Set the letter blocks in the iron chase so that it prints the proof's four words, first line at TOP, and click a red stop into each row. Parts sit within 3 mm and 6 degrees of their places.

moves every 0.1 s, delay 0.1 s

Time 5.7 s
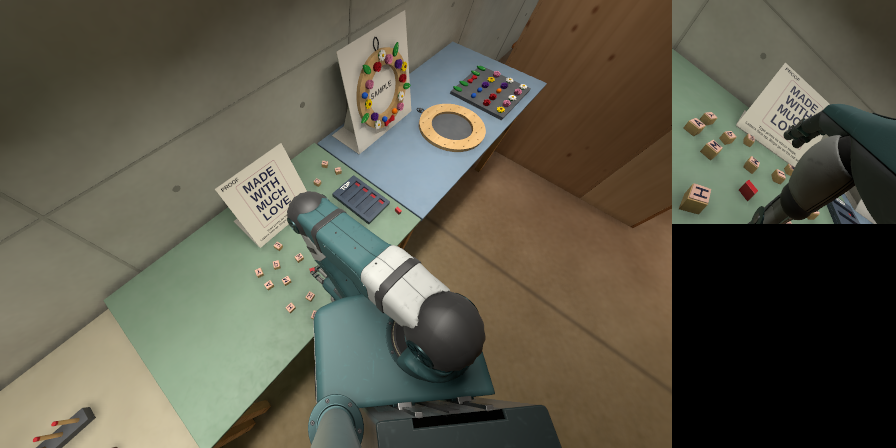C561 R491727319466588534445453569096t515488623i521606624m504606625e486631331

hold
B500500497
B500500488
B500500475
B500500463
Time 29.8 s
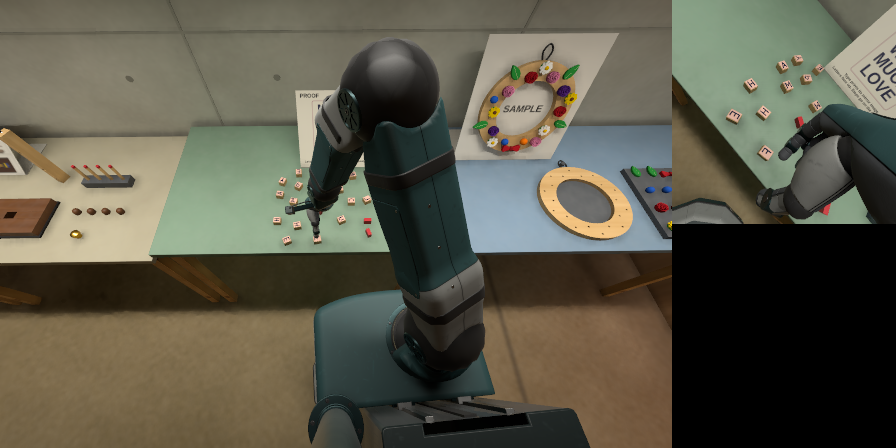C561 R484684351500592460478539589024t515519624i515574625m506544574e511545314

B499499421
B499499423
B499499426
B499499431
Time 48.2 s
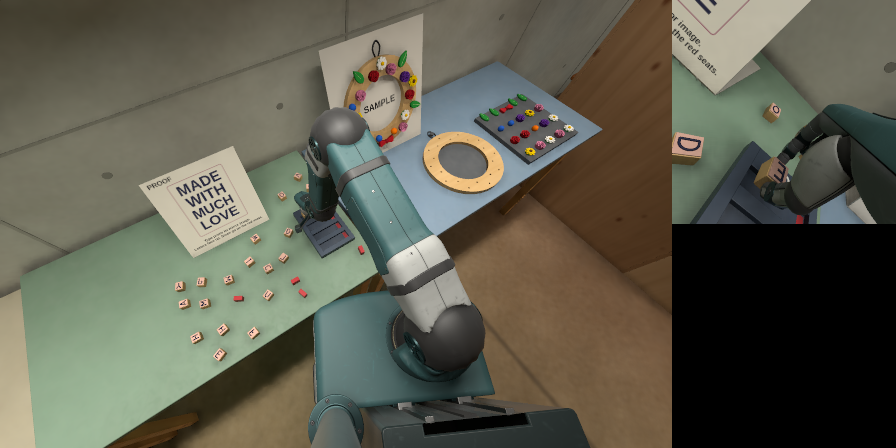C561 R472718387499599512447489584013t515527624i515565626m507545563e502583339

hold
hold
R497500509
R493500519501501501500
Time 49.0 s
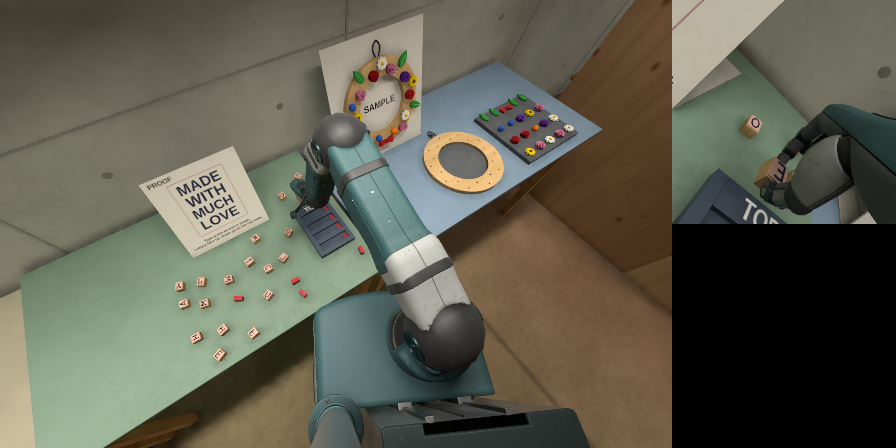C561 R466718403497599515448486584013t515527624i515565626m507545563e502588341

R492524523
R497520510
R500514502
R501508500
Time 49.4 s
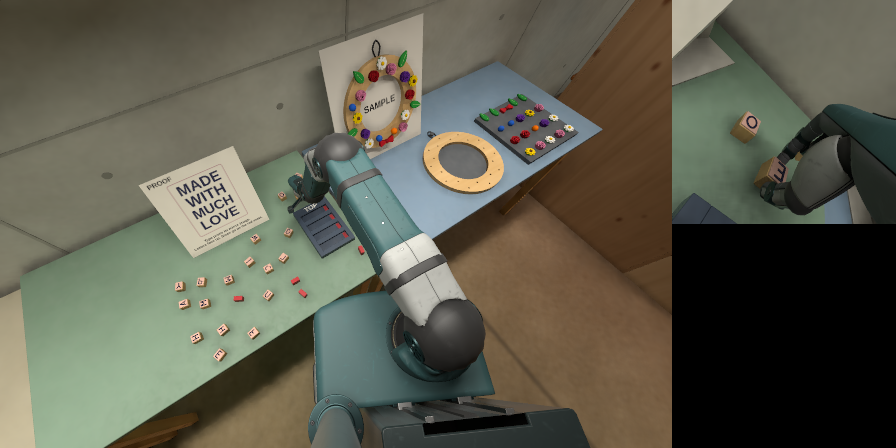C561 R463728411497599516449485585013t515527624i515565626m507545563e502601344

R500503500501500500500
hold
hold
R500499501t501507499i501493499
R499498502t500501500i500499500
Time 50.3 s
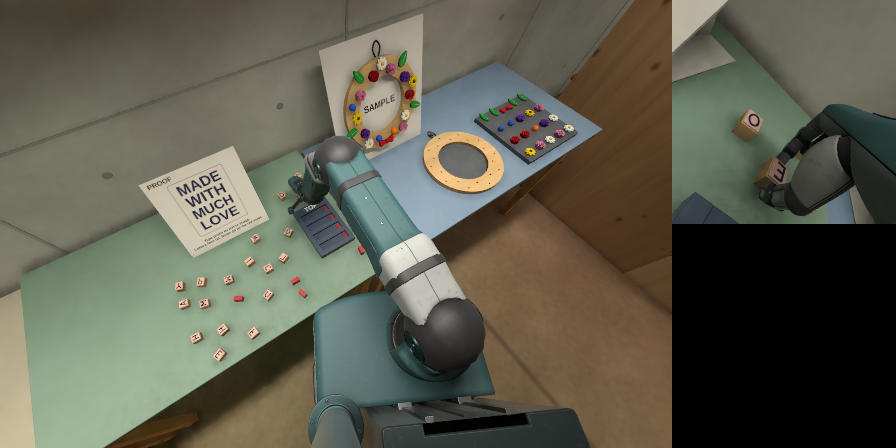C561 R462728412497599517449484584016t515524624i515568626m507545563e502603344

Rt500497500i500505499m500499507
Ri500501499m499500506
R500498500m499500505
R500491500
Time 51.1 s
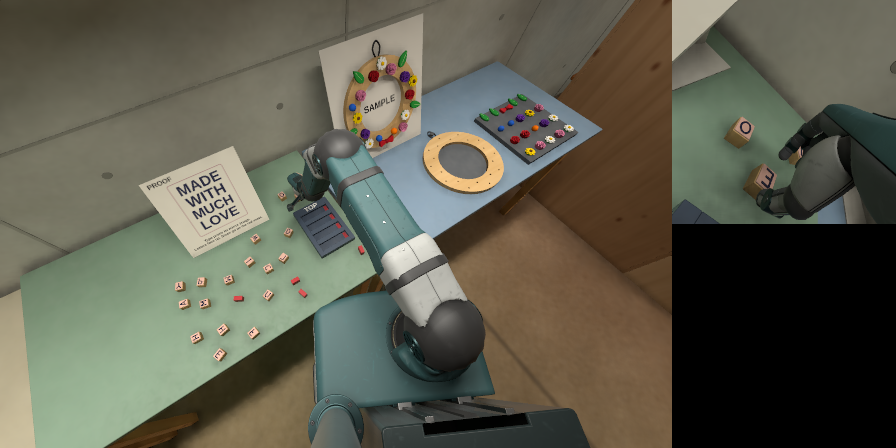C561 R463723412497599516449485585025t515519624i515575625m506544574e502598343

R502499502491500495500
R502506502493500496500
R502509501495500498500
R501506500
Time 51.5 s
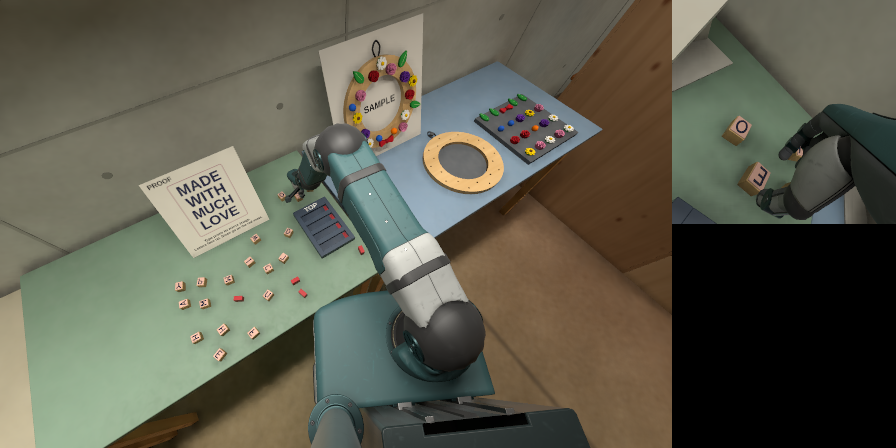C561 R464721412503600505448498586025t515519624i515575625m506544574e502596343

hold
R500500499500500500500
hold
R500502500
R498507501
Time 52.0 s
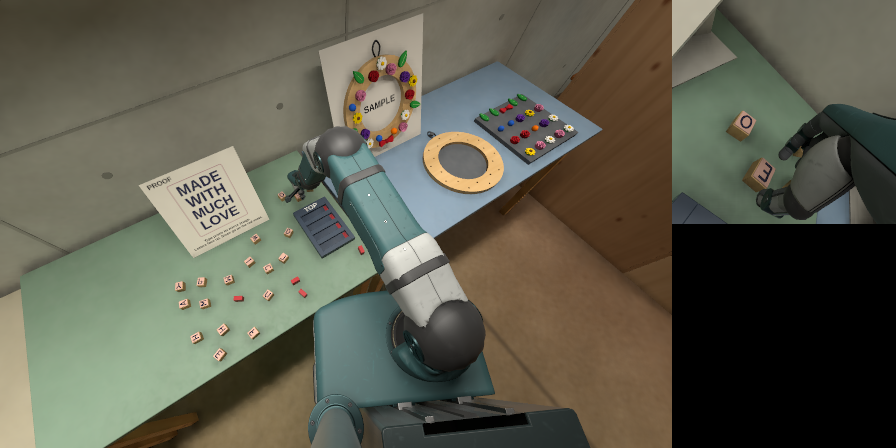C561 R464723412504600503448500586025t515519624i515575625m506544574e502597343

R497511501t500505500i500496500
R497511501
R498507500t500505500i500496500
R499504499t500504500i500496500
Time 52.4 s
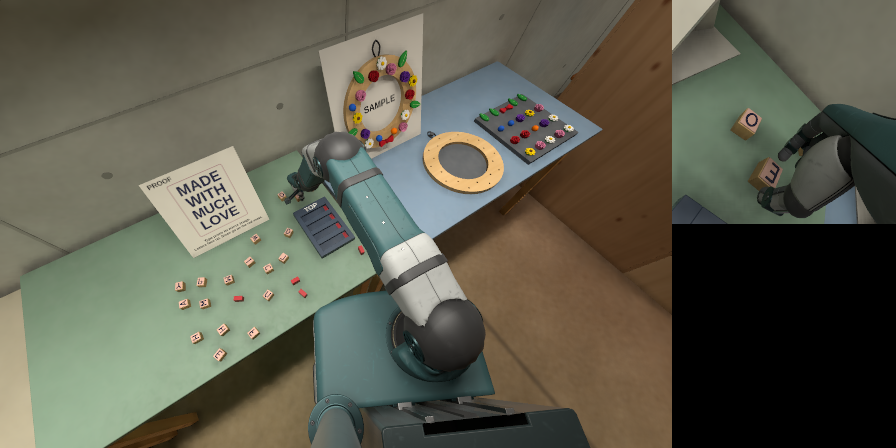C561 R463727412504600502448500586020t515523624i515572625m506544574e502601344

R500502500t500504500i500496500
R500501500500500500500t500504500i500496500
Rt500504500i500496500
Rt499500500i500501500
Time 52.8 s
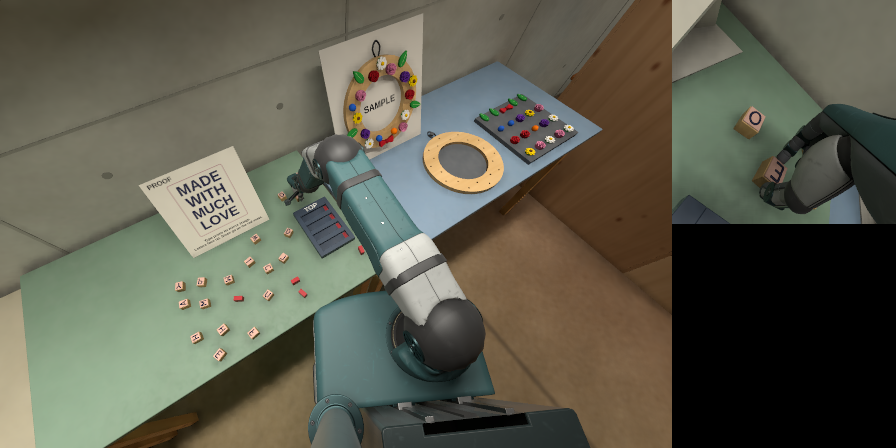C561 R463728412504600502448500586014t515527624i516569625m506544574e502603344

Rt500504499i500496499
R500498500t501509497i501491497m500500497
R501491499t501513497i501487497
R502483495501500500500m500500497
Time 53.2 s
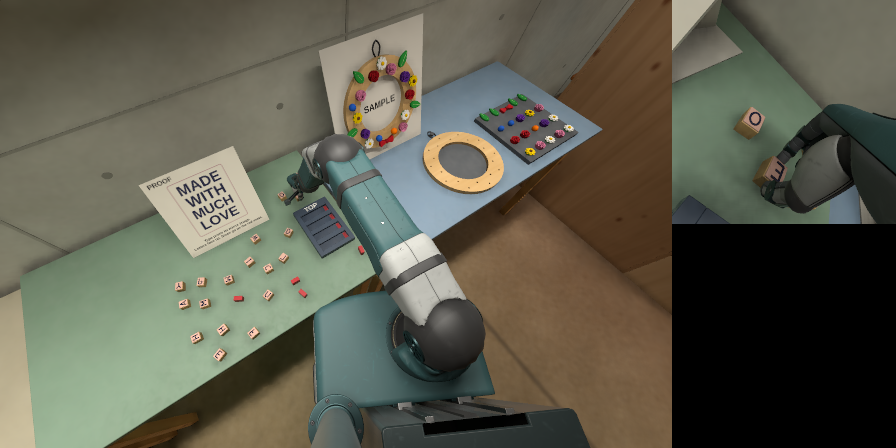C561 R463727412504600502448500586012t515529624i515567625m506544572e502602344

R505476487502499501500m500500497
R508475477503499501500m500500497
R512484466503499502500m500500497
R514494460504499502500m500500497
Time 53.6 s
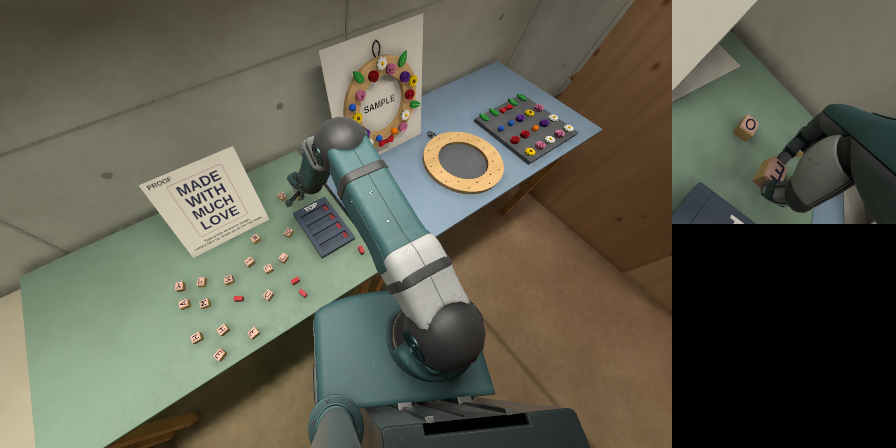C561 R465718405502600506447496585011t515529624i515567625m506544568e502591342

R514499460504498502500
R513500465504498502500m500500497
R510500474503499501500
R506501484
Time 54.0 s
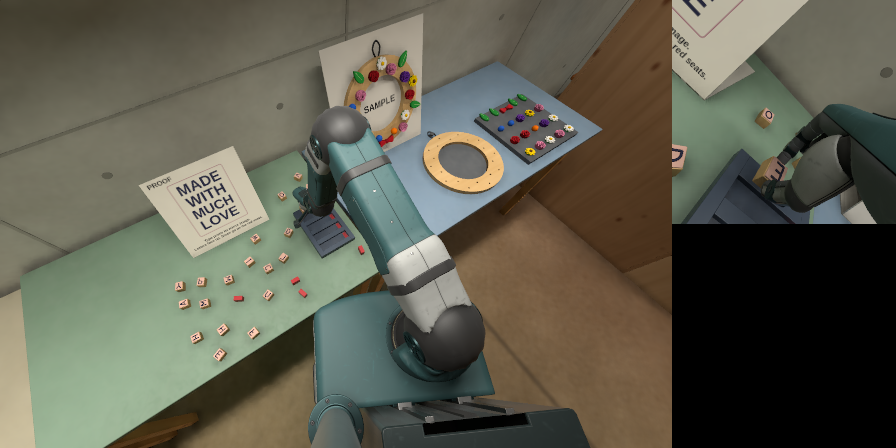C561 R471717389499599513446489583011t515529624i515567625m506544565e502583339

R503501493500500500500m500501498
hold
hold
R500506500
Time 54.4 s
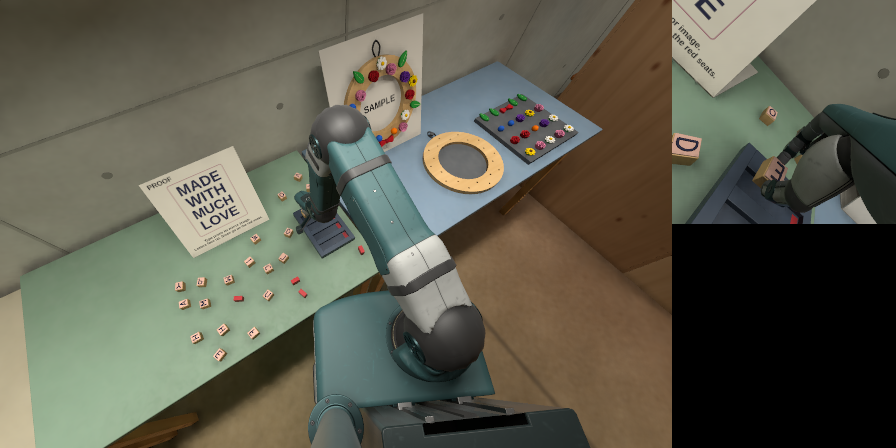C561 R472717386499599514446488583012t515529624i515567625m506545563e502582339

R501511499499500500500
R501511499
R500508500
R500506500
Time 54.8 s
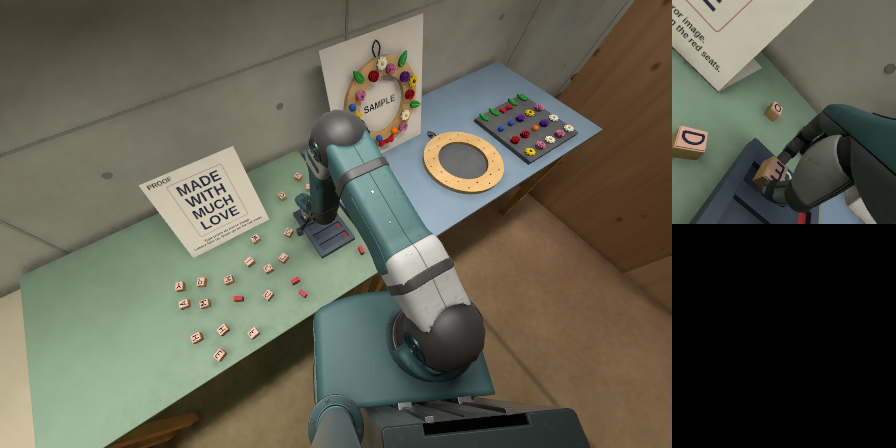C561 R472721386499599513446489583012t515529624i515567625m506545563e502585339

R500504500
R500502499
R500502498
R500502499497500498500
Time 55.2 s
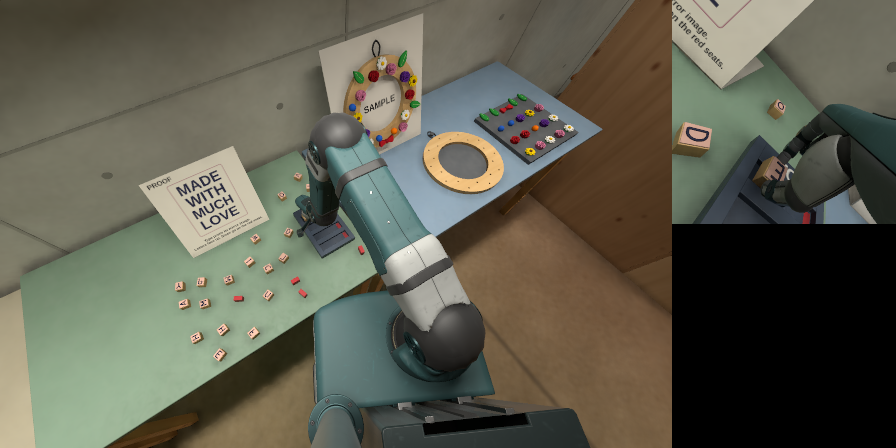C561 R472722386499599513446489583012t515529624i515567625m506545563e501587340

R499503501493500496500
R498505502492500496500
R497505501494500497500
R497504499496500499500
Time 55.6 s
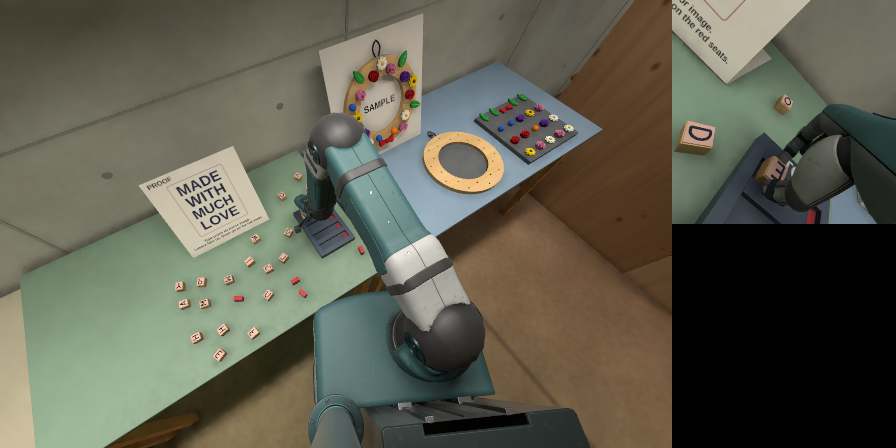C561 R472724386504600504445499584011t515530624i515568625m506545563e501587340

R498502499
R499501499
hold
R500500499500500500500
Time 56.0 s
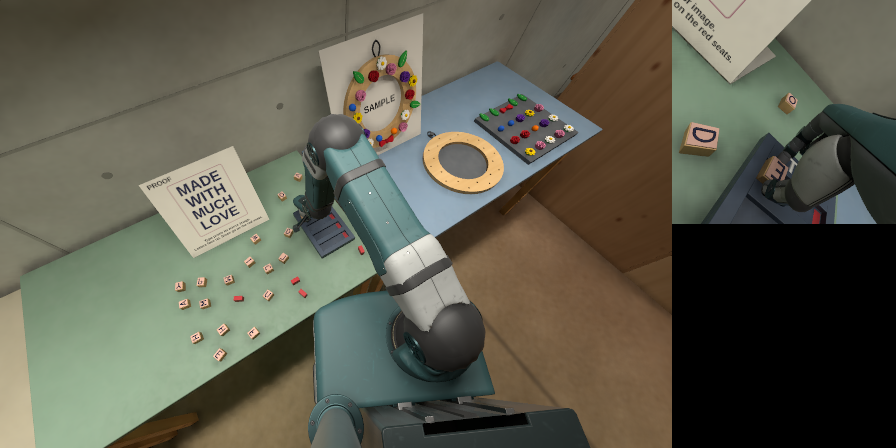C561 R471725385504600502446501584011t515530624i515568625m506545563e500588340

hold
Rt501508498i502490498
Rt500503499i501497499
R501499499t500499500i500501500
Rt500497500i500503500
Rt500496500i500503500
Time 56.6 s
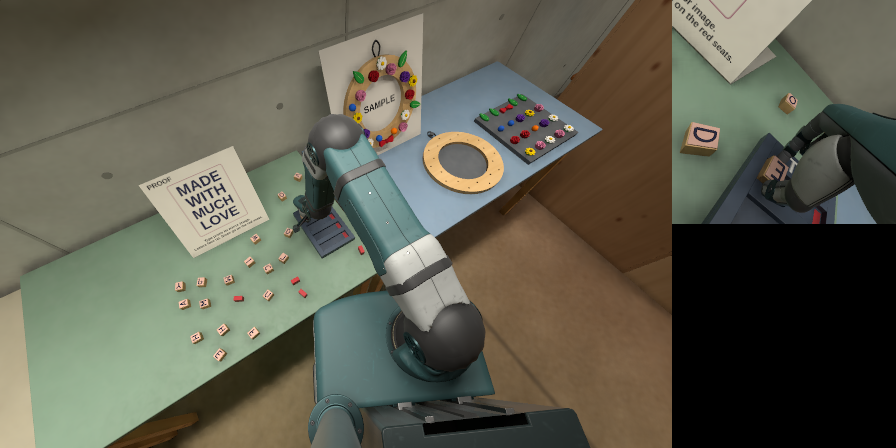C561 R471725385504600502446501584013t515529624i515569625m506545563e500588340

hold
hold
Rt500497500m500500501
R500499500i500499500m500499505
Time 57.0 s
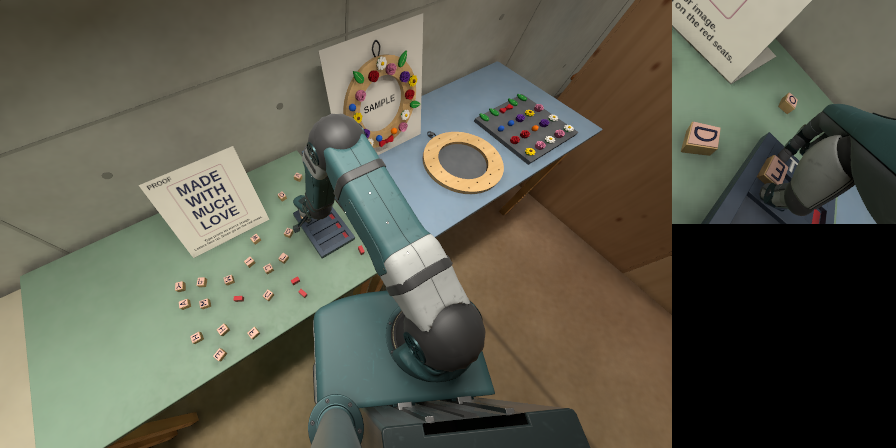C561 R471725385504600502446501584018t515525624i515572625m506545563e500588340

R500494500m500498507
R499489499500499499500t500497500i500501500m500498508
R494485496500494497500i500501500m500500506
R487484490500488493500
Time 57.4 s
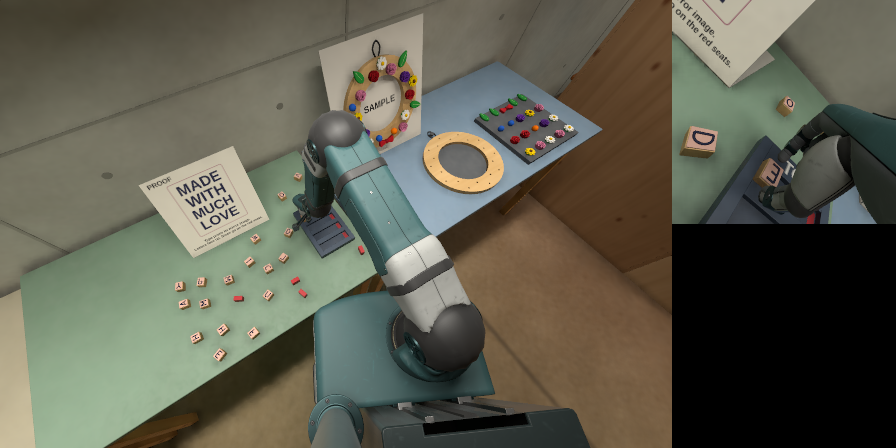C561 R471722385505600502444501583020t515522624i515572625m506542571e501585339

R478490482501477488500
R471497475502468484500m500500502
R471502473502468484500
R475505476501472487500
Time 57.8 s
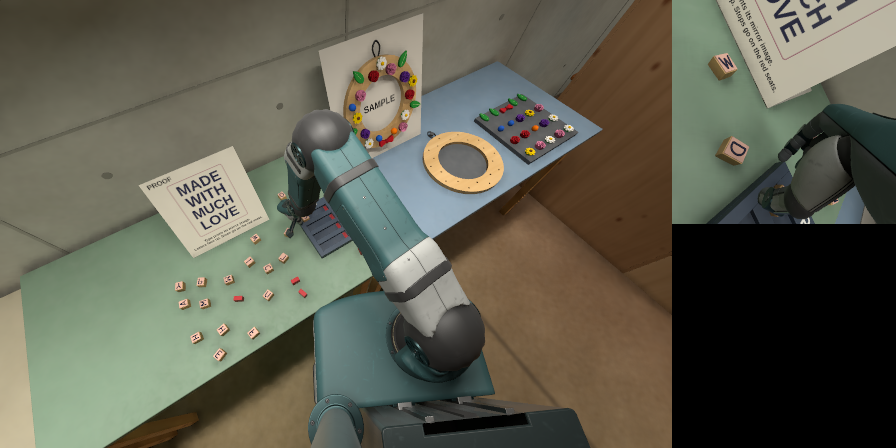C561 R461718377522597510419513557022t515521624i515573625m506543574e495581333

R484508484500481491500
R491510491500491496500
R496507496500497499500
hold
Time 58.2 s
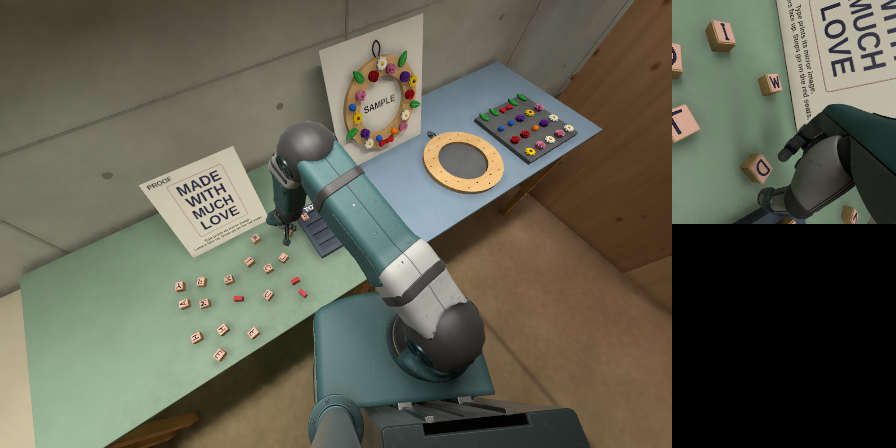C561 R456722371530594517410523537022t515521624i515573625m506543574e489583330

hold
hold
R499509500499501500500
R499517500499502501500t500505500i500495500
R500517500
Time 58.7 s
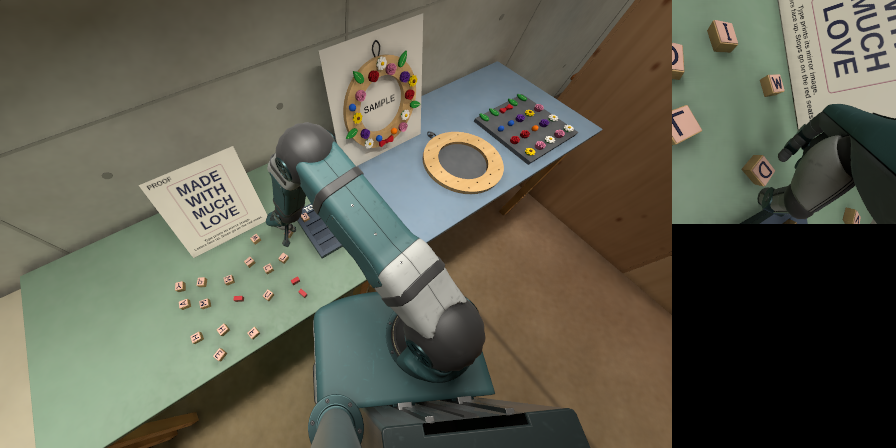C561 R456723371530594516410523537022t515521624i515573625m506543574e488585330

R500512500i500495500
R500507500500500500500t500504500i500495500
R500503500t500504500i500495500
Ri500495500
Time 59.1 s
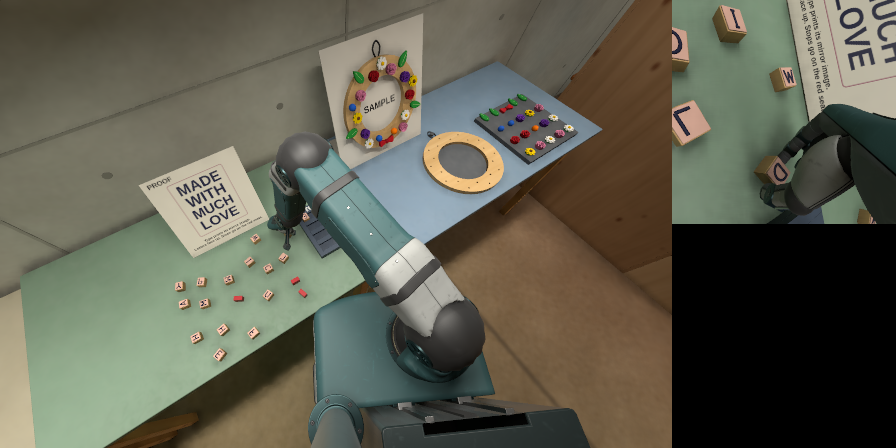C561 R456729371530594515410522538014t515526624i515567625m506543574e487590331

Rt501500500i500498500
Rt501504499i501494498m500501499
Rt501510498i502490497m500500497
R500499500t501513496i502488496
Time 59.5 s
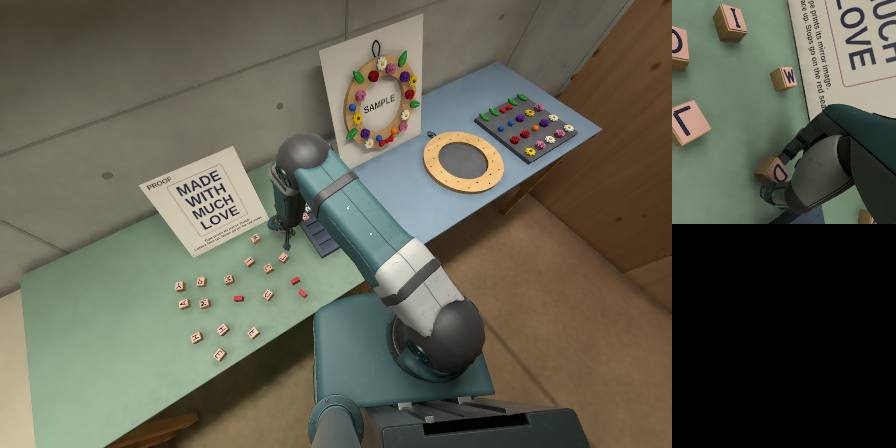C561 R456729371530594515410522538012t515527624i515565626m506543574e487590331

R500493500m500500497
R500486500499502500500t501513496i502488496m500500497
R499483501495509501500t501512497m500500497
R499485502490518502500m500500497
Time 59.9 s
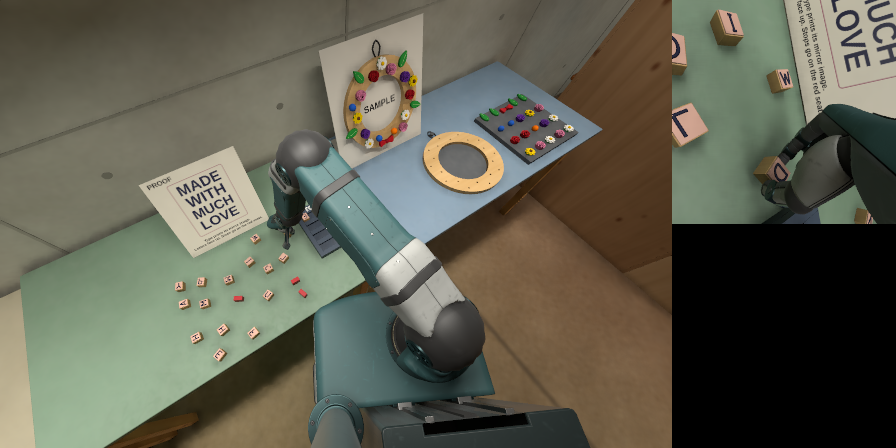C561 R456726371530594514411523539009t515529624i516564625m507543570e488587331

R498491503484530503500m500500497
R498497503480540503500
R498500503479545502500m500500497
R498501503481547500500
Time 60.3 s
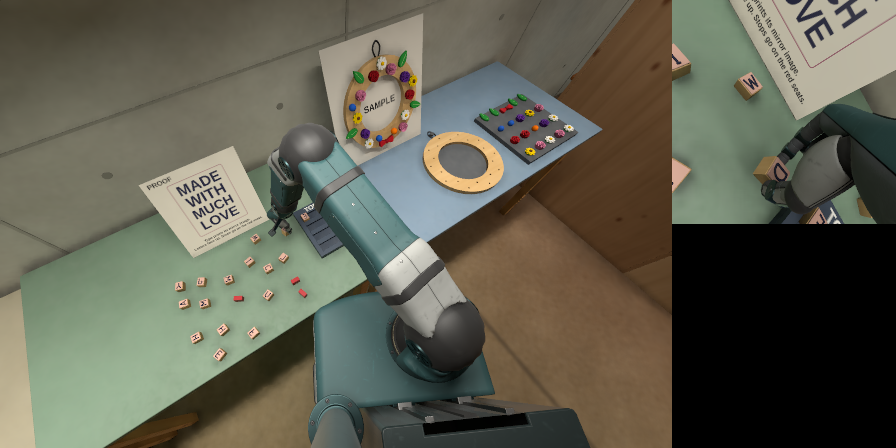C561 R455722370525595481432531567009t515529624i516563625m507543567e490585331

R499501502482548498500
R500501501484548496500i501488497m500501498
R500500500486548494500
R499501499487547492500
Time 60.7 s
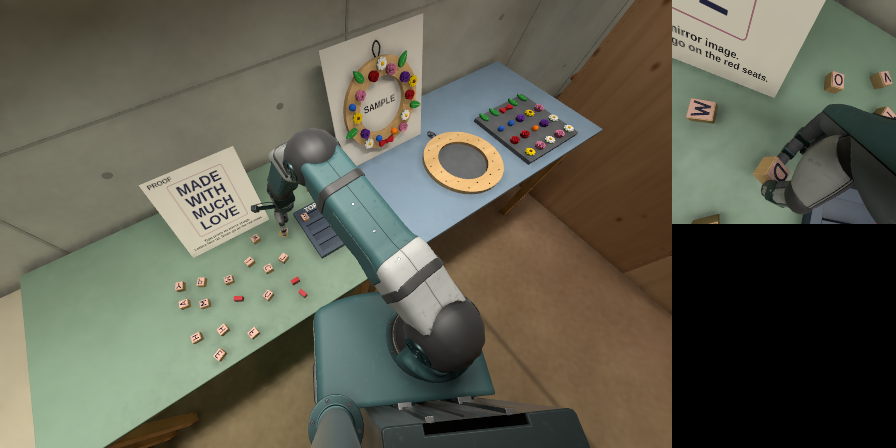C561 R453722370500584446490553584009t515529624i516564625m507544564e490590334

R499504498490540491500
R499507498493531492500
R499510499496519495500
R500513499499508498500
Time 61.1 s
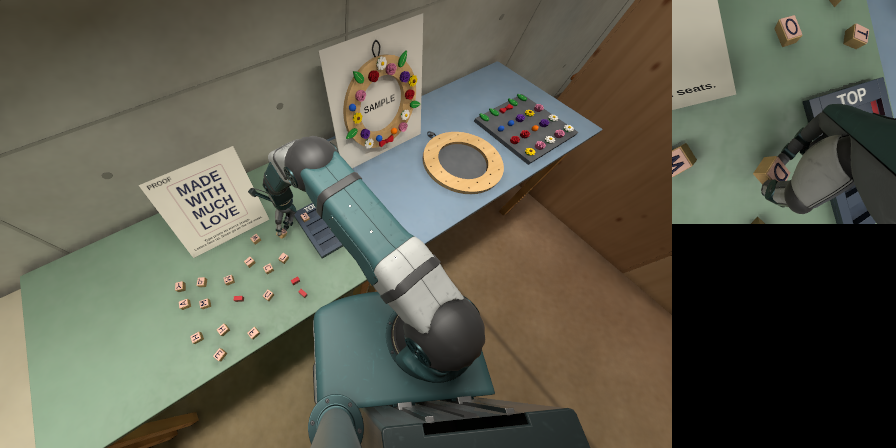C561 R452724369475577441544563564010t515529624i516564625m507544563e490596335

R500511500500502499500
R500507500
hold
hold
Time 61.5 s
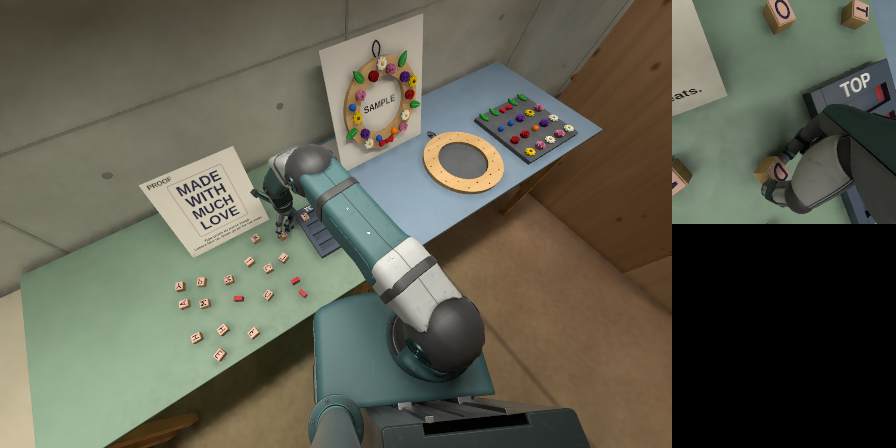C561 R451728369472577442550563560010t515529624i516564625m507544563e489601335

hold
R500499499500500500500t501506499i501493498
R499499499t501500500i500499500
R498498498t500498500i500502500
Rt500496500i500504500
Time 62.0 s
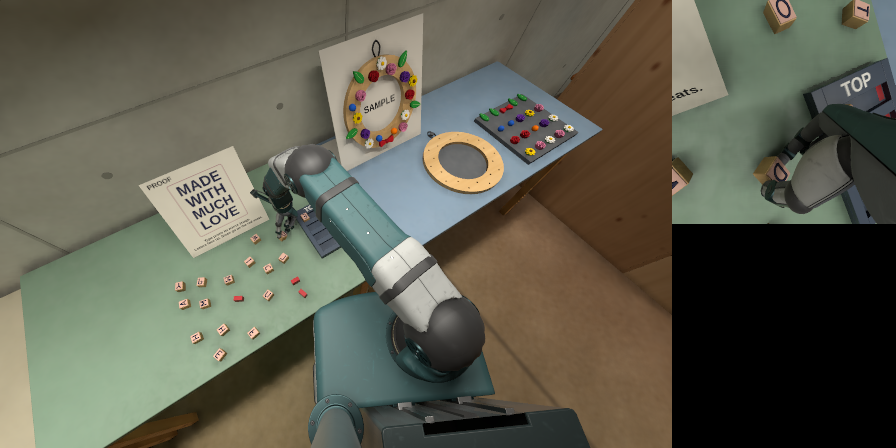C561 R451728369472577442550563560010t515529624i516564626m507544563e489601335

R500498499t500493500i500508500m500500502
R500499500i500507500m500500506
Rt500497500i500504500m500498507
Rm500499507
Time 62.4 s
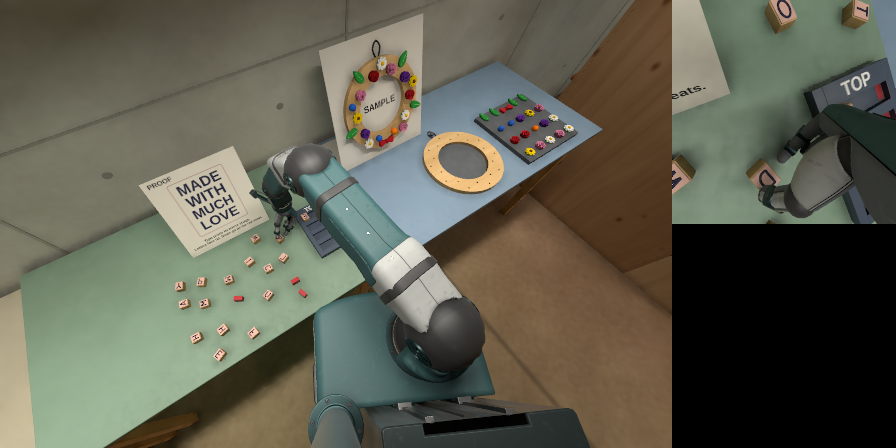C561 R451727368472577442550563560020t515522624i516571626m507544565e489600335

Rm500500505
R500499500t500498501i500502500m500501504
R500493500500499501500
R500488500501497501500t500498500
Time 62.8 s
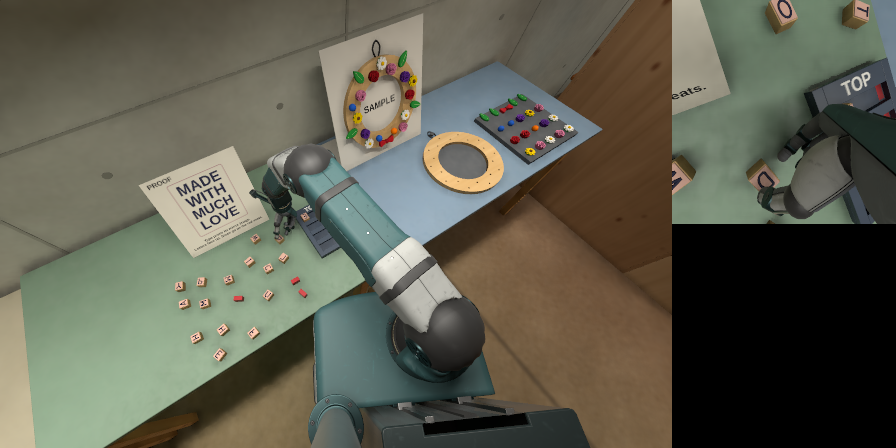C561 R451727368472577442550563560022t515521624i516573626m507544573e489600335

R499488499504490504500
R499491499507483507500
R498494498510476509500
R497497498513472509500
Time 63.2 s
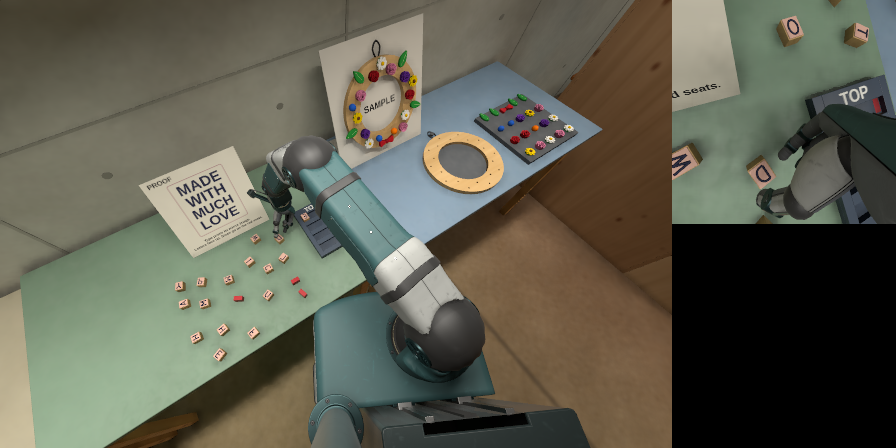C561 R451723368476579443537562570025t515519624i516574626m507544574e489593334

R497499498514470508500
R497499497516469507500
R497498496517470506500
R498499495518470505500
